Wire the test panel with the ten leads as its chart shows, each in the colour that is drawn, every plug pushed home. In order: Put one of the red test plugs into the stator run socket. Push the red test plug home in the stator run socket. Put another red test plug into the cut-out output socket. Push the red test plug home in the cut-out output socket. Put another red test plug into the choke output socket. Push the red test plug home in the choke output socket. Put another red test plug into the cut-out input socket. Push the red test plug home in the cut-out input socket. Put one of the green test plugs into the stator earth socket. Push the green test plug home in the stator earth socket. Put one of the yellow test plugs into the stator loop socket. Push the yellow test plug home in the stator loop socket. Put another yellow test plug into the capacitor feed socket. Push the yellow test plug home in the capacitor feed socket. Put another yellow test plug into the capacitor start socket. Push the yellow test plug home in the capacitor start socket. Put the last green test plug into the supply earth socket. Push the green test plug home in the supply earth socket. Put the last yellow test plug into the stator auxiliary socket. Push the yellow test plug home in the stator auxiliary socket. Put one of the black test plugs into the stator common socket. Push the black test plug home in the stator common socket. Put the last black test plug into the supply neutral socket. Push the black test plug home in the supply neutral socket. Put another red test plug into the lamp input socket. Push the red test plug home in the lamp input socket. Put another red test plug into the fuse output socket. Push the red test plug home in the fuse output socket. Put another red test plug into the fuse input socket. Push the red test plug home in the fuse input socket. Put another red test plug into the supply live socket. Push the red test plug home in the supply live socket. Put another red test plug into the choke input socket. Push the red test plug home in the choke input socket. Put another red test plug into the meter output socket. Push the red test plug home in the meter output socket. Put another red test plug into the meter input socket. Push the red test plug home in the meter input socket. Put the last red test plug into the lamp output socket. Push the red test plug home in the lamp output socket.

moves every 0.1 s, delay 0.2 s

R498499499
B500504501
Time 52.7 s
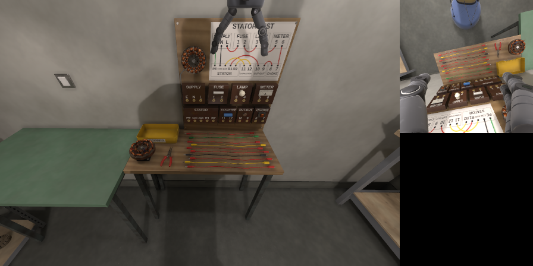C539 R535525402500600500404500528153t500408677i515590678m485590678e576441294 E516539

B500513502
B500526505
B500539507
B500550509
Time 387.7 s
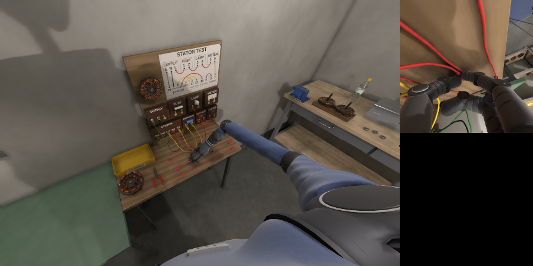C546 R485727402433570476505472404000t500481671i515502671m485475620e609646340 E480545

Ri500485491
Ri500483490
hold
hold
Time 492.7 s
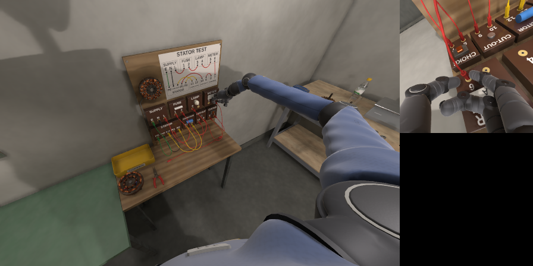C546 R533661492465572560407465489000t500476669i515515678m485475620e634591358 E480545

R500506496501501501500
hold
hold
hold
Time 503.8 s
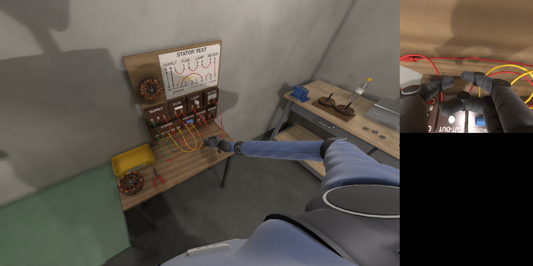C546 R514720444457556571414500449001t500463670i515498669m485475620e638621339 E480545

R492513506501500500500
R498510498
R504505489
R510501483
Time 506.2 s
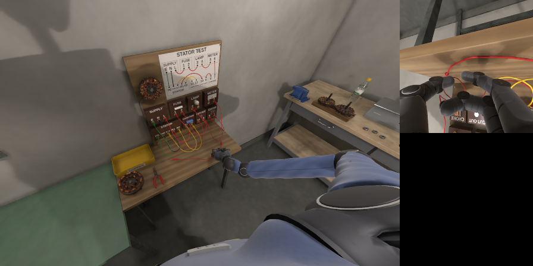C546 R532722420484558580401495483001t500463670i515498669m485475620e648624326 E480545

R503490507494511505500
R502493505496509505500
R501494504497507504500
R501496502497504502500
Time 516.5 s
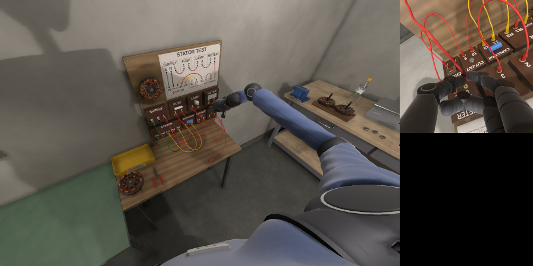C546 R524657461466571561407464489000t500488673i515508673m485475620e638620340 E480545

R506512526
R511511519
R511509511
R507506506
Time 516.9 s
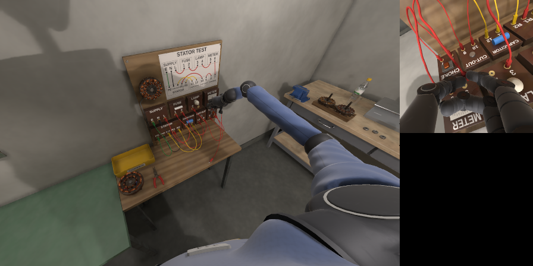C546 R523662475464572560407465487000t500488673i515508673m485475620e628623346 E480545

R504502503
hold
hold
R499498498
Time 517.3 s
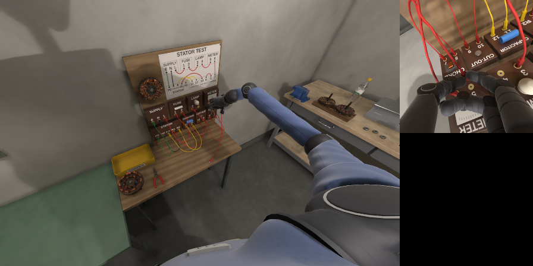C546 R525664478464571560407464487000t500488673i515508673m485475620e628623346 E480545

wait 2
R498494505499500499500
R497490512497500499500
R496491514497500499500
R496494511
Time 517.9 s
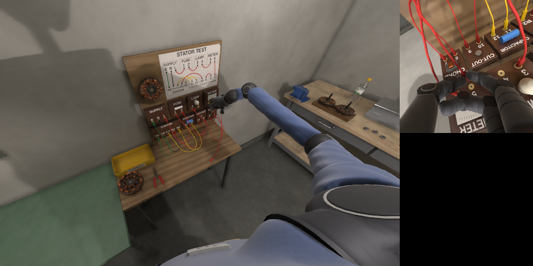C546 R525663479464572560407465487000t500488673i515508673m485475620e627623347 E480545

R496496505499500499500
hold
hold
hold
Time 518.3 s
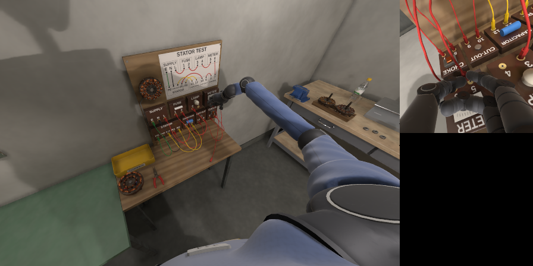C546 R524661484465574557407465488000t500488673i515508673m485475620e622621352 E480545

hold
hold
hold
R498499502501500500500
R497499505502501500500
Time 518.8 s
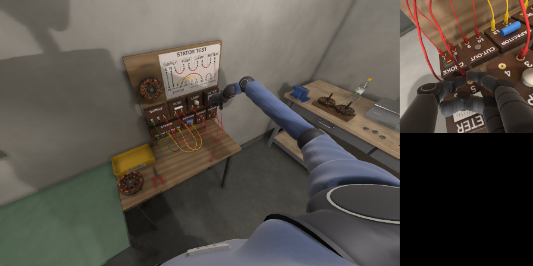C546 R524661484465574557407466488000t500488673i515508673m485475620e622621352 E480545

R497499505
R496498504501500500500
R496497504
R496497505
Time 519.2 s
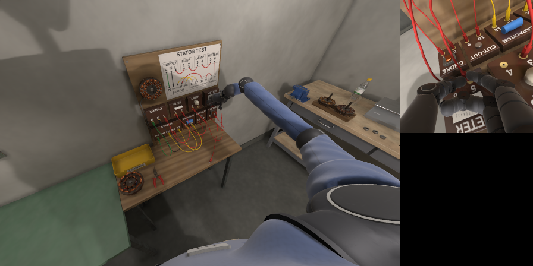C546 R523662486466573559407466488000t500488673i515508673m485475620e621621352 E480545

hold
hold
hold
hold
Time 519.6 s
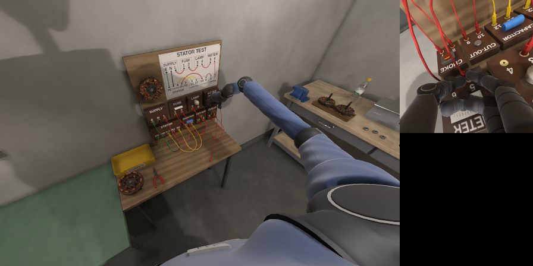C546 R522662488465573559407466488000t500488673i515508673m485475620e620621354 E480545

hold
hold
hold
Rt500486500i500512504
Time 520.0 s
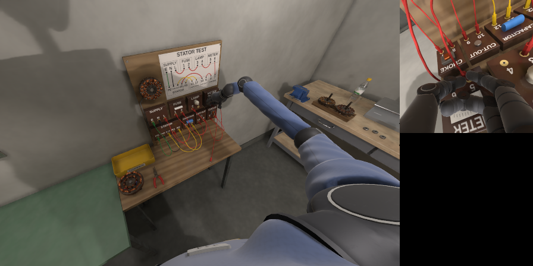C546 R522662488465573559407466488000t500488673i515508673m485475620e620621354 E480545

Rt500488499i500517506
Rt500488499i500519506
Rt500488499i500507504
Rt500496498i500495501
Rt500500497i500491499
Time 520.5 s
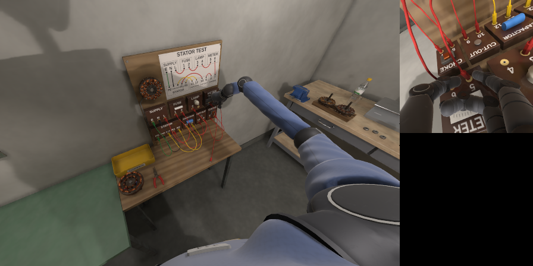C546 R522662488465573559407466488003t500475672i515524679m485475620e620621353 E480545

Rt500503498
R499498499t500503499i500496499
hold
hold
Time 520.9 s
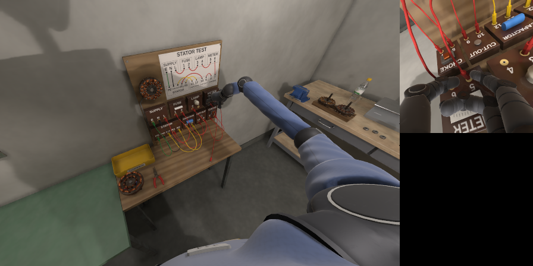C546 R522662488465573559407466488000t500475669i515516678m485475620e620621354 E480545

hold
hold
hold
hold
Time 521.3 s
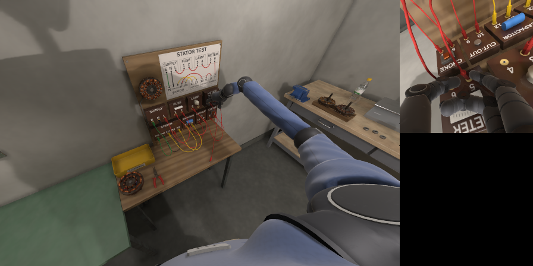C546 R522662488465573559407466488000t500476669i515515678m485475620e619621354 E480545

R499497498
hold
hold
hold
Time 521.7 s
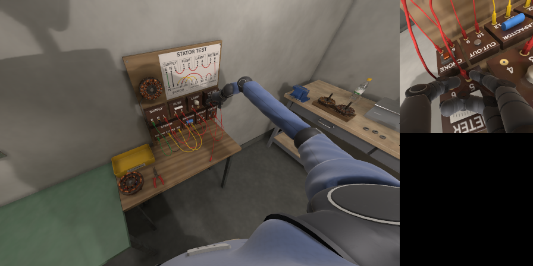C546 R522661488465573559407466488000t500476669i515515678m485475620e619621354 E480545

hold
R502499493501501501500
R504501488502502502500
R505504487
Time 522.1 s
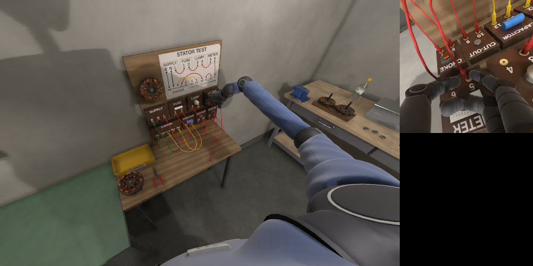C546 R522661487465573559407465488000t500476669i515515678m485475620e621621353 E480545

R503507491502501501500
R501505496
hold
hold
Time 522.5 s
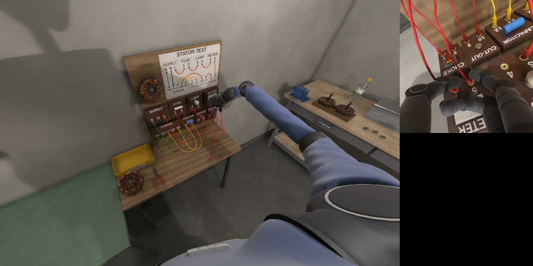C546 R523664484465571562407464489000t500476669i515515678m485475620e624624349 E480545

R499498498
hold
hold
hold
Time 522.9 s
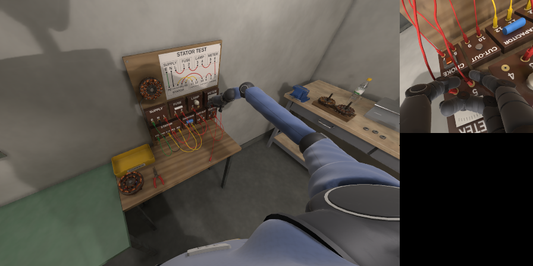C546 R524664484465571562407464489000t500476669i515515678m485475620e624624348 E480545

hold
hold
hold
hold
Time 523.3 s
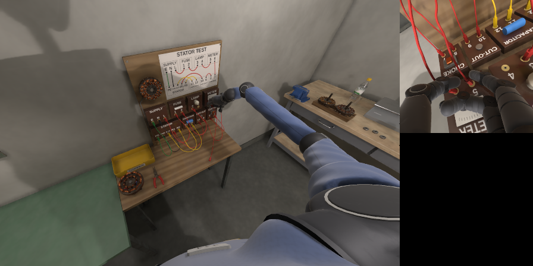C546 R524664484465571562407464489000t500476669i515515678m485475620e624624348 E480545

hold
hold
hold
hold
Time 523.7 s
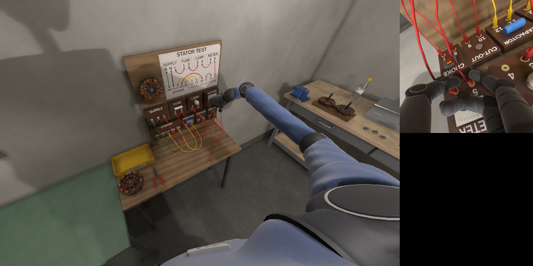C546 R524664484465571562407464489000t500476669i515515678m485475620e624624348 E480545

Rt500503499i500498500
Rt500513499i500485493
Ri500486493
Ri500489494
Rt500505499i500492495
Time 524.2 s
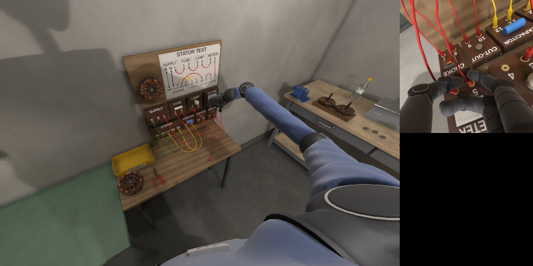C546 R524664484465571562407464489000t500486669i515505674m485475620e624624348 E480545

Rt500508495i500488492
Ri500485491
Rt500508495i500483490
Rt500508495i500483490
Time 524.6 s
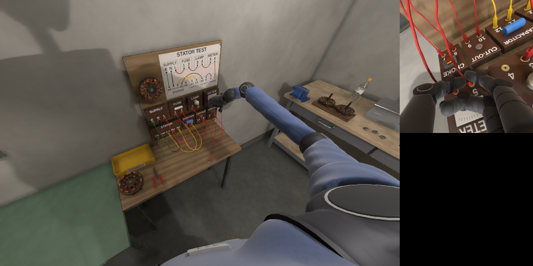C546 R524664484465571562407464489000t500488668i515504673m485475620e624624348 E480545

Rt500509494
hold
hold
R499498498
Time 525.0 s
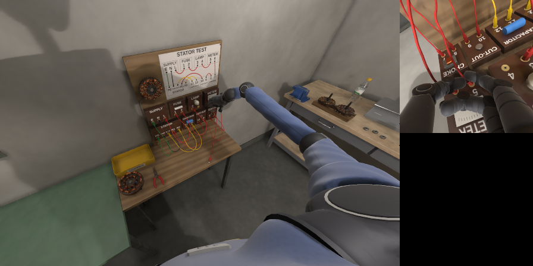C546 R524664484465571562407464489000t500488667i515504672m485475620e624624348 E480545

R497498501
R496498503
R495497505
R494497506t500505500i500494498
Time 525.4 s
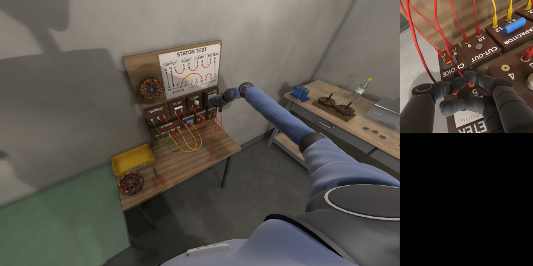C546 R523664484465571562407464489000t500487667i515503671m485475620e624624349 E480545

R494496507t500508499i500492498
R495497507t500512497i500490498
R495498506t500516493i500487496
R496499505t500517491i500486494
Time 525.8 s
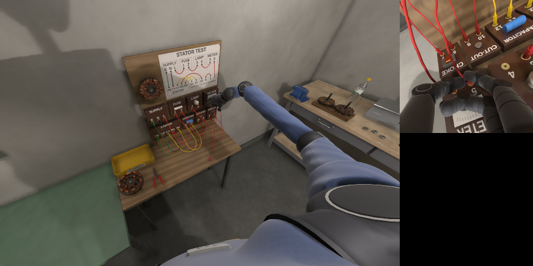C546 R522664487465571561407464489000t500487668i515503672m485475620e621624351 E480545

R495499505t500518491i500484492
R495500506
R495498506
Rt500501501i500495497
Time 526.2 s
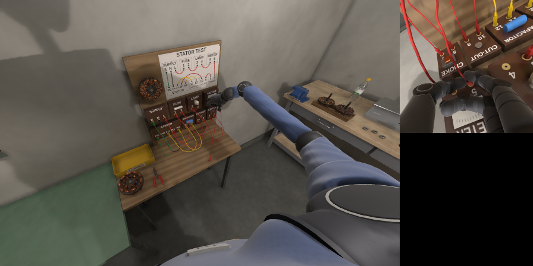C546 R522665487466571561407464489000t500489667i515503673m485475620e621624352 E480545

R496497504t500503499i500492495
R497497502t500505496i500490493
R498497500t500507495i500487492
Rt500509495i500485491
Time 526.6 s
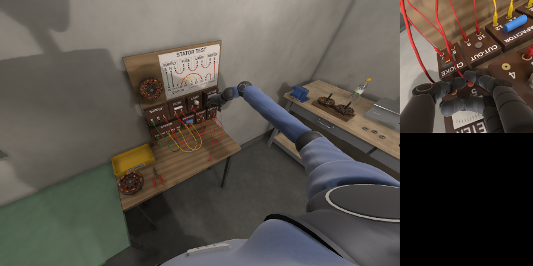C546 R522665487466571561407464489000t500487667i515503672m485475620e621624351 E480545

R499497499t500512493i500484491
hold
hold
hold
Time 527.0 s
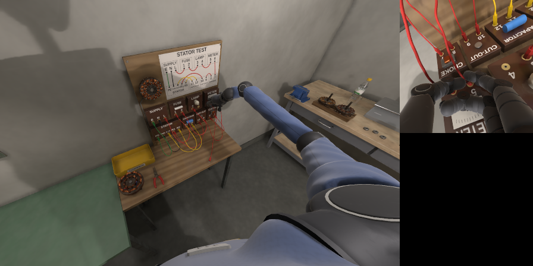C546 R522664486465571562407464489000t500488666i515503671m485475620e622624350 E480545

R499497500t500485501i500508505
Rt500483504i500508506
Rt500484503
Rt500484502i500508505
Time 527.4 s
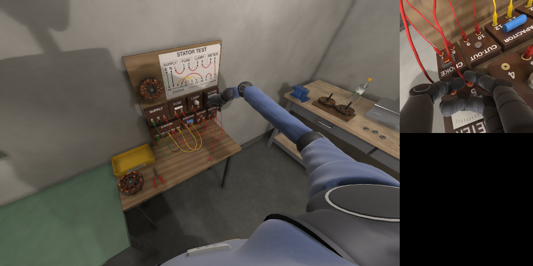C546 R522664486465571562407464489000t500482666i515504672m485475620e622624350 E480545

Rt500492501i500506504
Rt500497501i500502502
Rt500501501i500497499
Rt500502501i500495498
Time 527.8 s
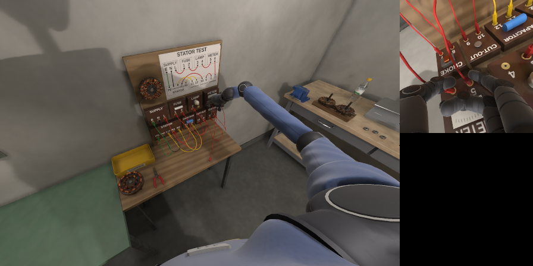C546 R522664486465571562407464489005t500467669i515514679m485475620e622624350 E480545

hold
Ri500496498
Ri500494497
Ri500492496
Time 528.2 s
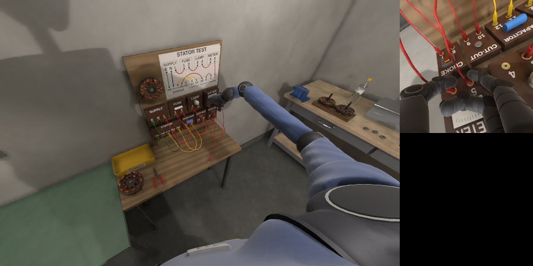C546 R522664486465571562407464489002t500469670i515511678m485475620e622624350 E480545

Ri500491496
R500497498i500492496
R503490493i500494498
R508482486500498500500i500498500
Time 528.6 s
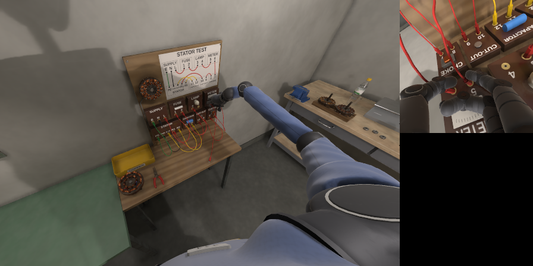C546 R522664486465571562407464489000t500469670i515505675m485475620e622624350 E480545

R515481474500493499500i500503503
R521485463500487499500i500505503
R525490457500483500500i500505502
R524494456500480500500
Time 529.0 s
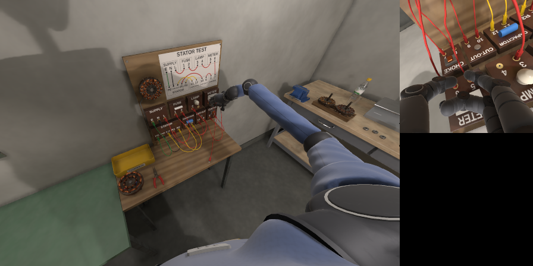C546 R527659478462571560408465484000t500469670i515505676m485475620e628621347 E480545

R518499459500479500500i500501500
R512504463500479499500
R506509467500479499500
R502513470500479500500
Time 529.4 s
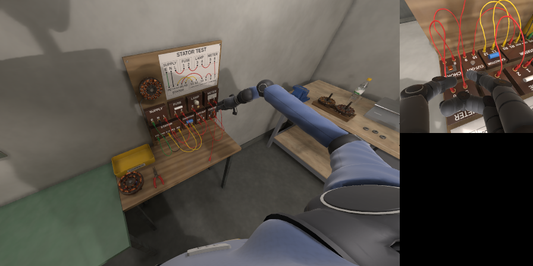C546 R535658462448571548415466459000t500469670i515508677m485475620e644614337 E480545

R498516473500479500500
R495519475500479500500
R493520476501479500500
R493520477501479500500
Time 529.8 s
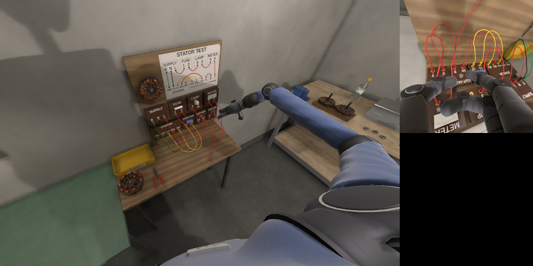C546 R535664450437571532431467436000t500469670i515508677m485475620e650611333 E480545

R492520477500479500500
R492519477500480499500
R492520477501480499500
R492520477501480500500
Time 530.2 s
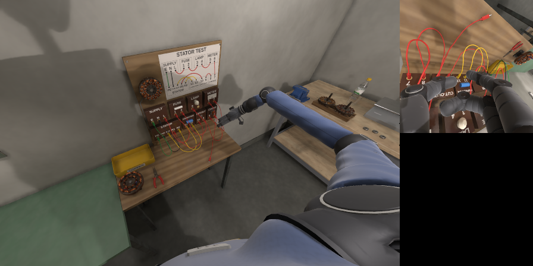C546 R532674439430571510456468416000t500469670i515508677m485475620e647612336 E480545

R492520477500480500500
R492520478500480499500
R491519478501479499500e481491524
R490519477501479500500e483483526
